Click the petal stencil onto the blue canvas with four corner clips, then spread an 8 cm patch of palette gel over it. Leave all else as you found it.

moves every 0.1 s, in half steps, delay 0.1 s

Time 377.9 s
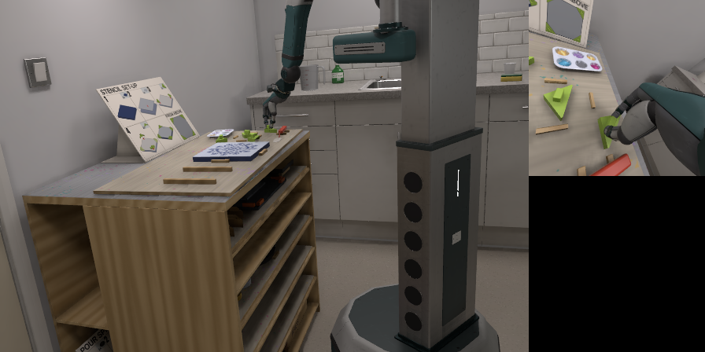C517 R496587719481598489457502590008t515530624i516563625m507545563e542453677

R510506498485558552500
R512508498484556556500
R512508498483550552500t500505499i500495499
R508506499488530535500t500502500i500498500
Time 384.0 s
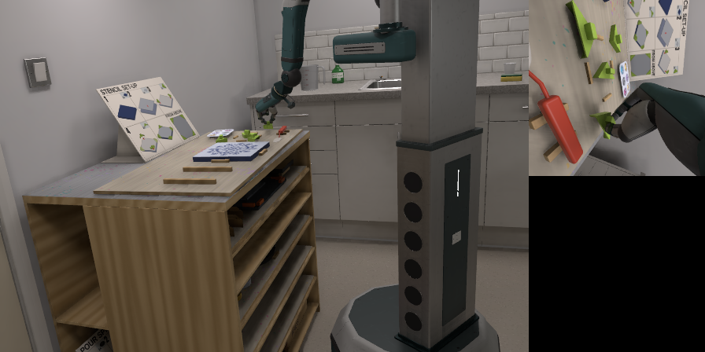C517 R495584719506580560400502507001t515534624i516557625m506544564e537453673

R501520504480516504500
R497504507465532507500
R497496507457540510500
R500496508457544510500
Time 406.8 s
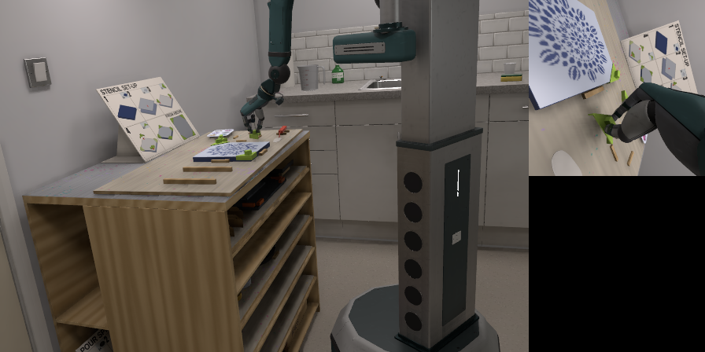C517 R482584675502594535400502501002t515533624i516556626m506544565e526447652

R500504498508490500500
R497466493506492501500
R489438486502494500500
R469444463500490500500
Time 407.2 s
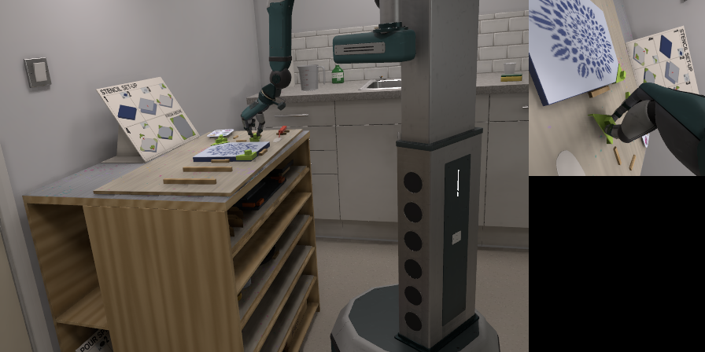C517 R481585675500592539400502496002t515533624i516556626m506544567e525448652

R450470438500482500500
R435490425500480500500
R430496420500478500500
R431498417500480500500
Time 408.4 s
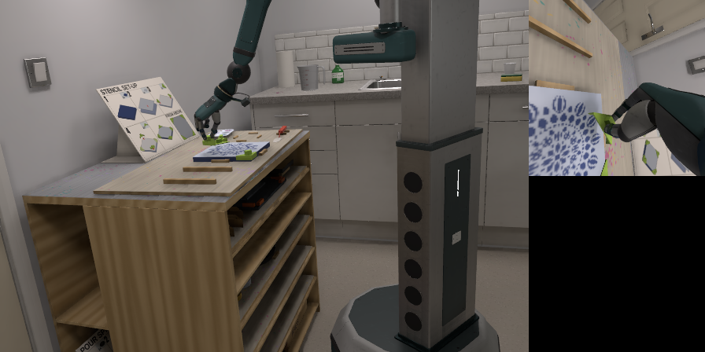C517 R443576631486592537409502460002t516533624i516556626m506544567e517449623

R470528459
R486526478498496502500m500500497
R494512491t501506498i501494498m500500499
R499504496t501504499i501496499m500500501
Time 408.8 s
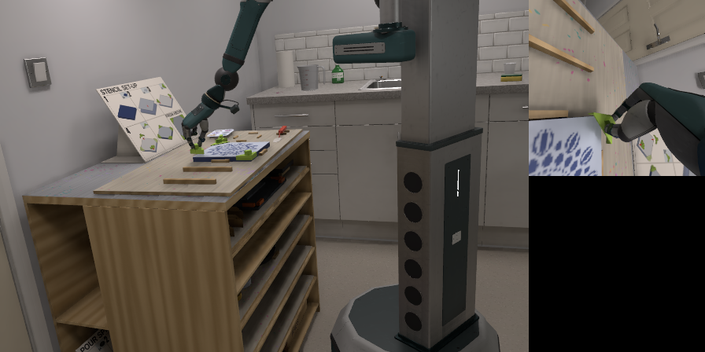C517 R435581622484592536411502454002t516533624i516556626m506544564e515456619

Rm500500503
hold
Rm500499503
R500500500500498502500
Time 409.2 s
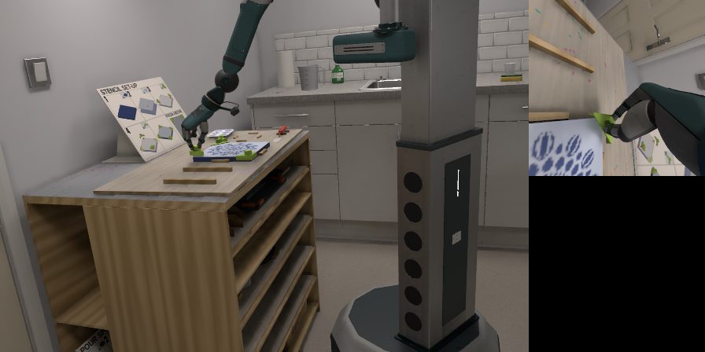C517 R435581621483592536411502454002t516533624i516557626m506544566e515457618

R500510498507492505500
R502522498514484508500
R506520501511488506500
R513512504505494503500
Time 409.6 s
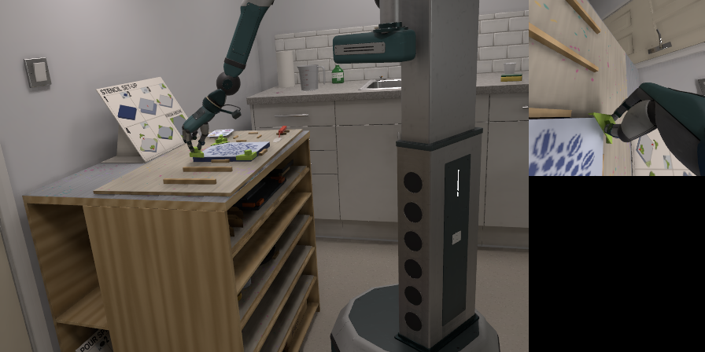C517 R434583621478590539414501449002t516533624i516557626m506543568e514459618

R511512504
R505518503
R500524502
R502528502500500498500
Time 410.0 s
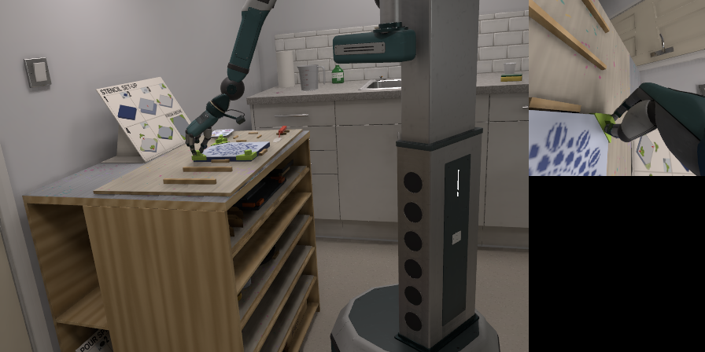C517 R436586621476588541415501447001t516533624i516556626m506543568e514460618

R502528502t500505499i501493498
R502524502t500506499i501493498m500501499
R502512502t500507498i501492497m500501498
R502498502t501508498
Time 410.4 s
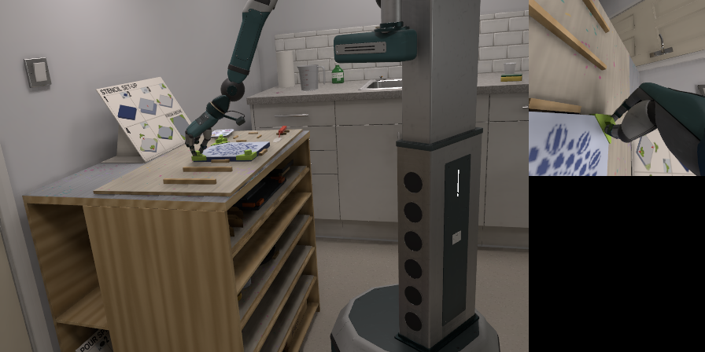C517 R435586621475588540415500447002t515532624i516555626m506544568e513461618

R500492502t501508498i502491497m500500497
R500490500m500500497
R500492500t500505499i501493498m500500498
Rt499504499i500495499m500500501
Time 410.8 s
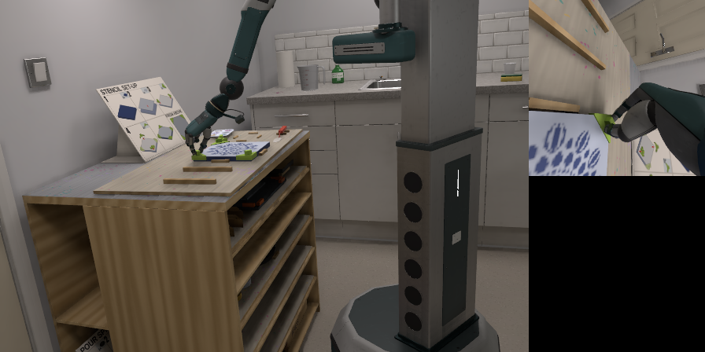C517 R435585621477588540415502447002t516533624i517555626m506544564e514460618

Rm500500503
Ri501495498
hold
hold
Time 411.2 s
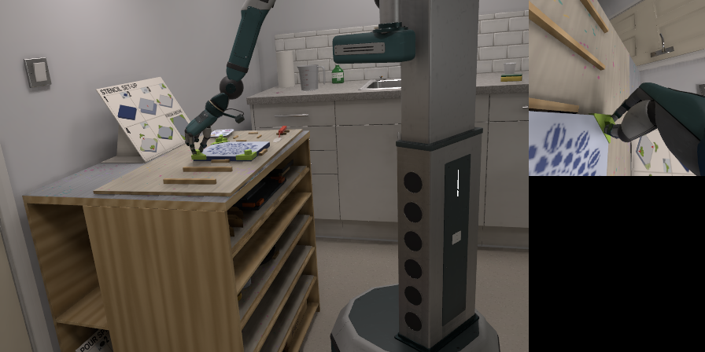C517 R435585621477588540415502447003t516532625i516556626m506544567e514460618

hold
R500502500m500499501
R500506500t499504499i500496499
Rt500501500i500499500m500500501
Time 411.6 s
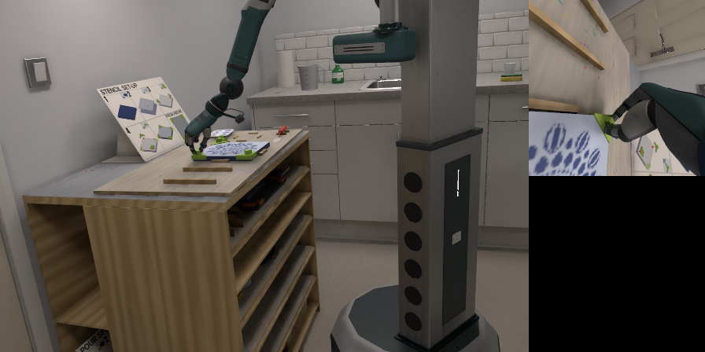C517 R435585621477588540415502447002t516532625i516556626m506544567e514460618

Rt500499500i500501500m500501499
Rt500497500i500503500
Rt500495500i500505500
Rt500492499i499511499m500499503
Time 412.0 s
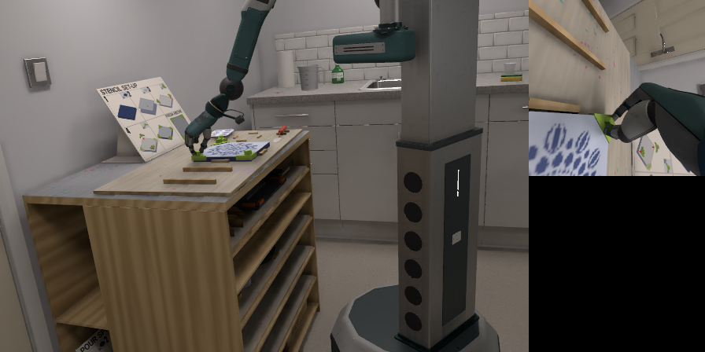C517 R435586621477588540415502447006t515530625i516558626m506545567e514460618

Rt500497500i499509500m500498504
Ri499506500m500499505
R502494502m500499503
R503466507m500500502
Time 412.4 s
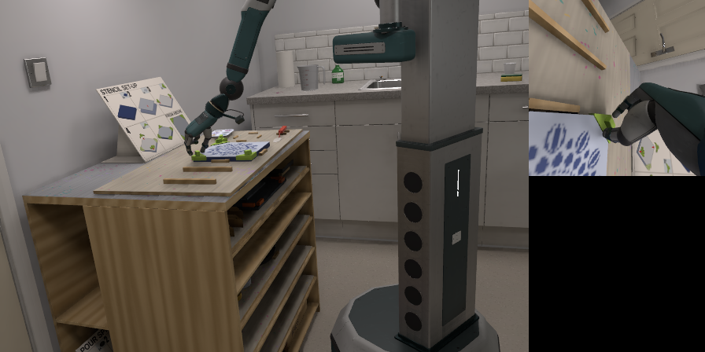C517 R435586621477588540415502447014t515526625i515567626m507543571e514460618

R504438522500504500500m500500502
R510448553500510500500
R516478586500516500500m500501502
R520500604500520498500
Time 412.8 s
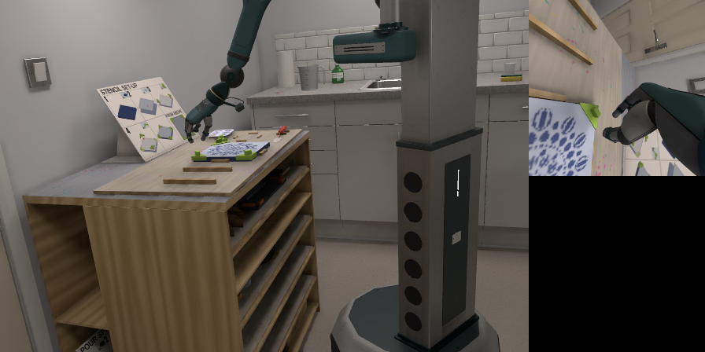C517 R437577629478588542413502451014t515526625i515567626m507543573e516452621

R519502608500520498500
R521504608500520500500
R521504608500520500500
R521504608500520500500
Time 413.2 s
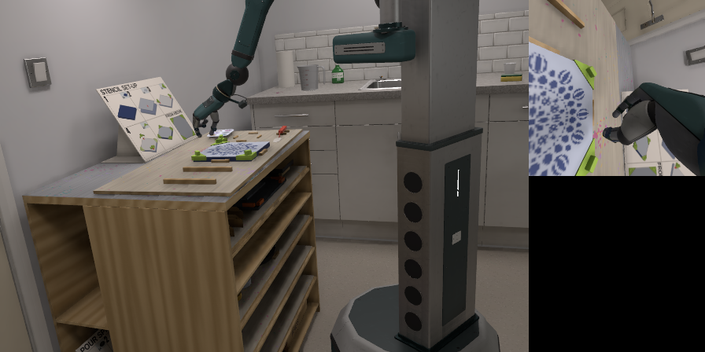C517 R441577651485589544407502464014t515526625i515567626m507544574e517451632

R519504610500520500500
R521504610500520500500
R521504610500520500500
R520504606500520500500
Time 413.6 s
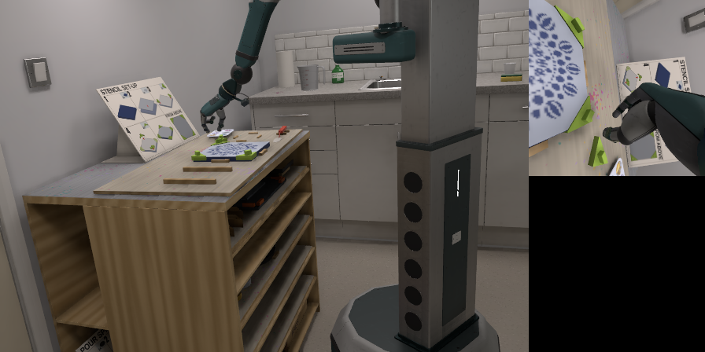C517 R446578673491589545402502478014t515526625i515567626m507544574e520453643

R519502598500518500500
R514500564
R508500529500504500500
hold
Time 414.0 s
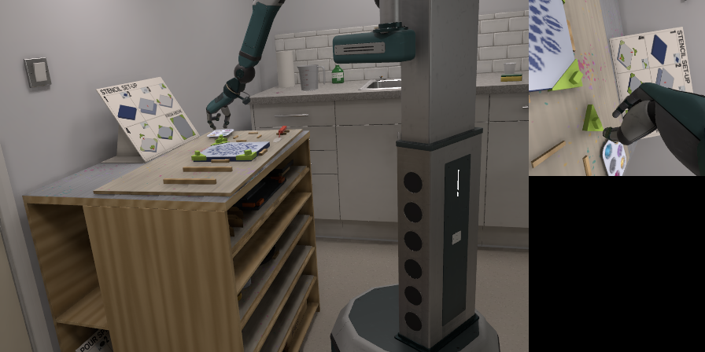C517 R449579689496589545401502488014t515526625i515567626m507544574e522455652

R501500504
R500500502500500500500
hold
R500502500
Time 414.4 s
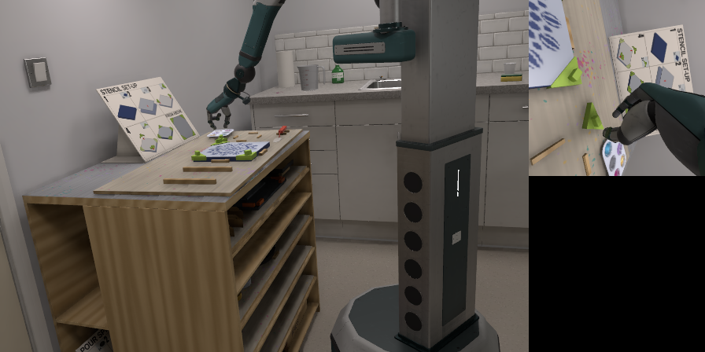C517 R449579690496589545401502489014t515526625i515567626m507544574e523456652

R500518500
R500534500
R500542500
R500538500t499506500i500494500
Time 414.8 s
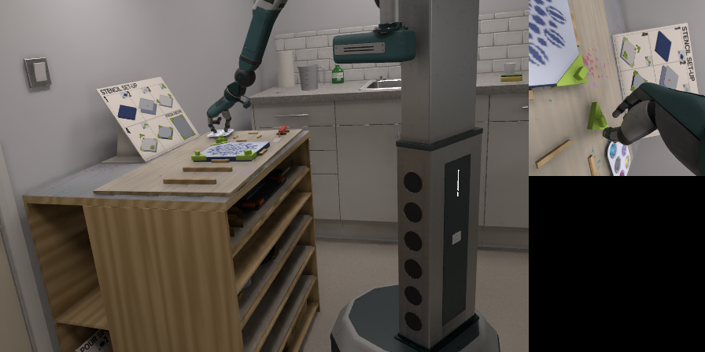C517 R449583690497589545401502489014t515526625i515567626m507544574e522459653

R500524500
Rt500506500i501493500
Rt500506500i501493500
Rt500506500i501493500
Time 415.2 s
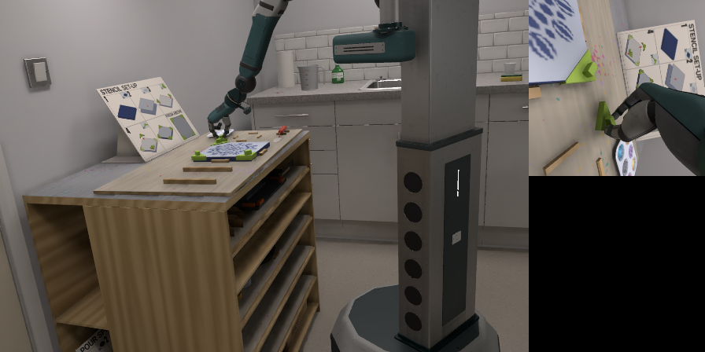C517 R449588690496589545401502489005t515532625i516561626m507544574e521463653

Rt500502499i500497499
Rt501505498i501493497m500500499
Rt501509497i501491496m500500497
R502500500502498502500
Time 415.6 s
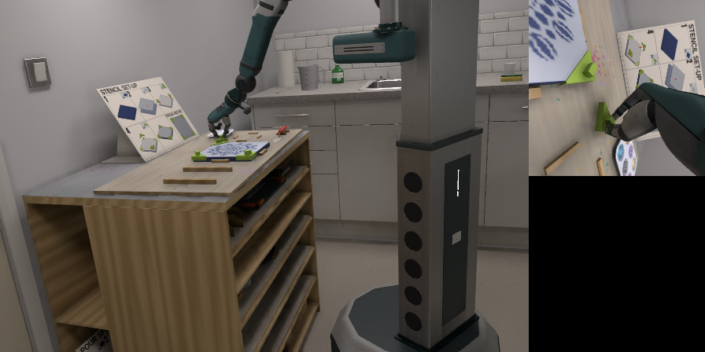C517 R449588690496589545401502489003t515533625i516559626m507544574e521463653

R502502498515488503500i501492498m500500497
R503502495527476505500m500500497
R505504495536472507500m500500497
R506504497536474509500t501506498i501494498
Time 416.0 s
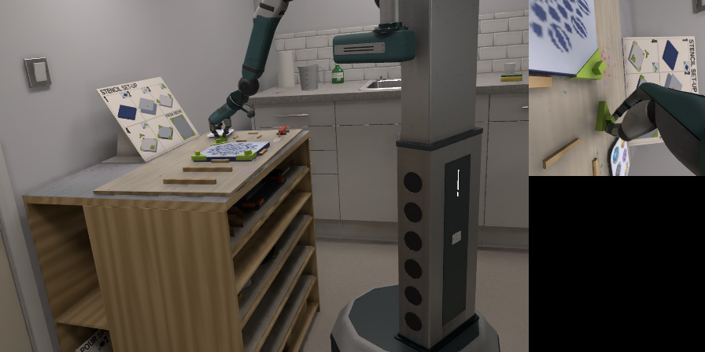C517 R449588689488582556403501478001t515534625i516557625m507544570e521464653

R504504497523484506500t500502499i500498499m500500501
Rt500499500i500501500m500500502
Rt500497500i500504500
R502500502500500500500t500497500i500504500
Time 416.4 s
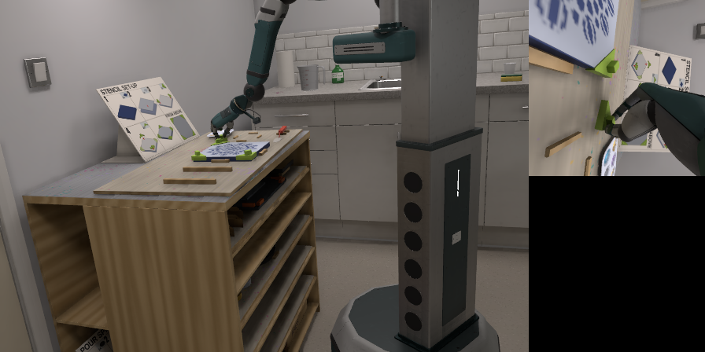C517 R449588689480573565405502468004t515533625i516559625m507544571e520466652

hold
Ri499502500m500500501
Ri499502500m500500502
Rt500506500i500496500m499499503
hold
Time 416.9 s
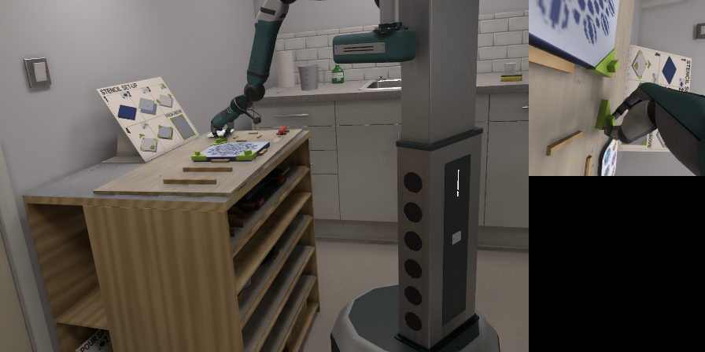C517 R449588689480573565405502468007t515531624i515562625m507544572e520466652

R500500500t500506500
Rt500501500
Rt501504498i501495498
Rt501508497i501491497m501500497
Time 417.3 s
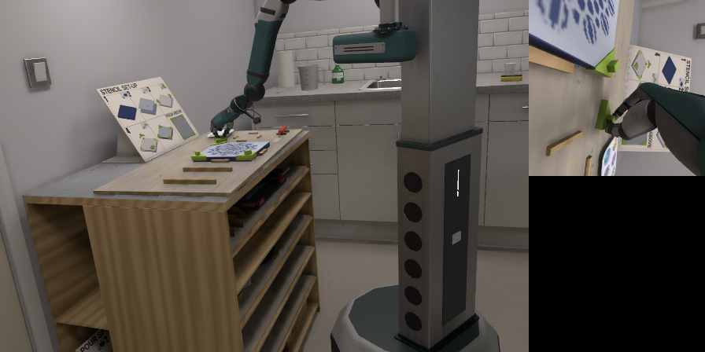C517 R449588689480573565405502468002t515534625i516559626m506543574e520466652

R500494500i501492497
R504466497m500500497
R510438490t501508498m500500497
R535442469500498500500i501494498m500500497
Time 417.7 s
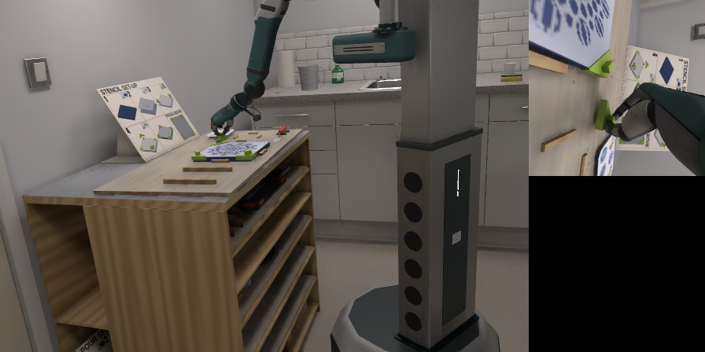C517 R450583689480573565405502468000t515535624i516558625m506543571e520463652

R559468448500496500500m500500497
R574488437500494500500
R577496436498494498500m500500497
R579498436498494498500
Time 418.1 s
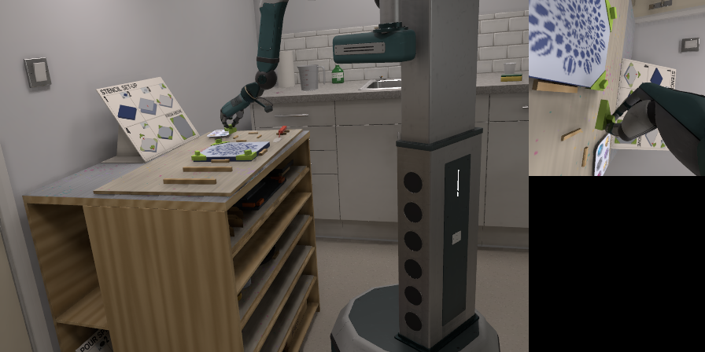C517 R462577678477573564406502465000t515535624i516558625m506544568e522451648

R579500434498494500500
R579500434498494500500i501493498m500500497
R577500434500492498500
R577498434500490498500
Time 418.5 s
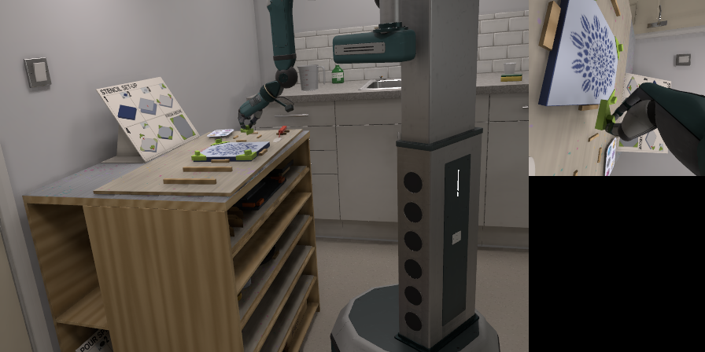C517 R478577664475574562408501461000t515535624i516558625m507544565e523447644

R574502437498492498500m500501499
R556518453498494500500
R533532471500496500500
R516526487
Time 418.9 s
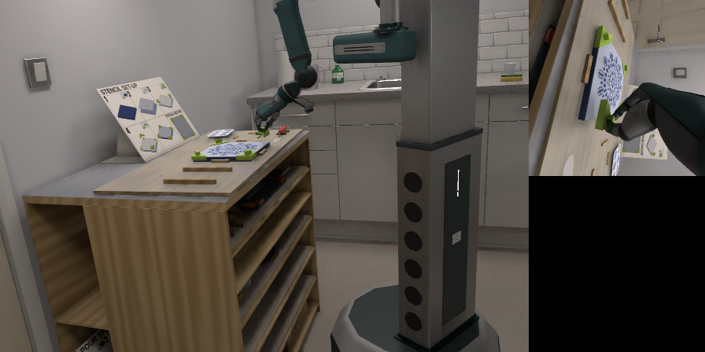C517 R492579652472575560410501456001t515535624i516558625m507545563e521447639

R507512495
R504504497500500498500
hold
R498500500500500500500
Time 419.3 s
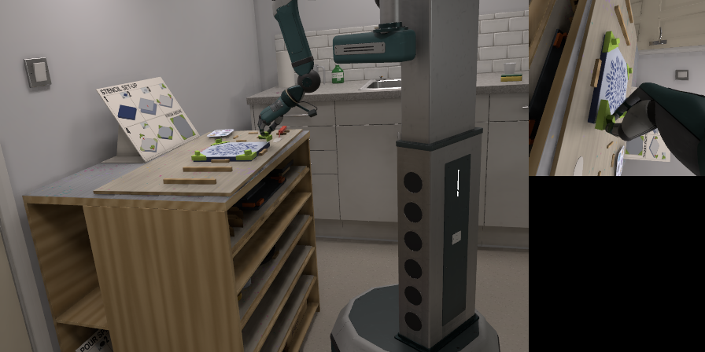C517 R493581651472575560411502455001t515536624i516558625m507545563e519451639

hold
hold
R502514500507494505500
R500526500514490508500
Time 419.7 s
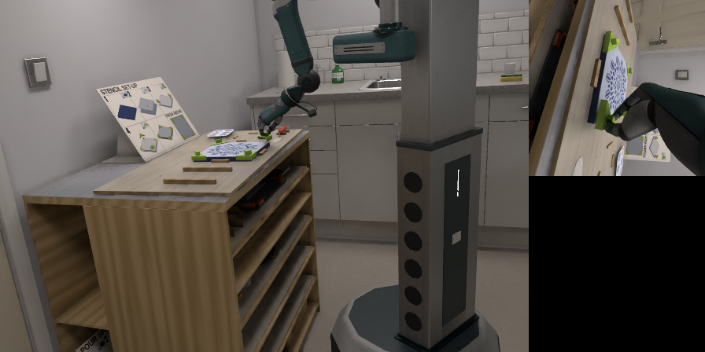C517 R493581651471575560411502455001t515536624i516558625m507545563e519451639

R493524497511490506500
R489514494507494503500
R493512495502496502500
R498518498
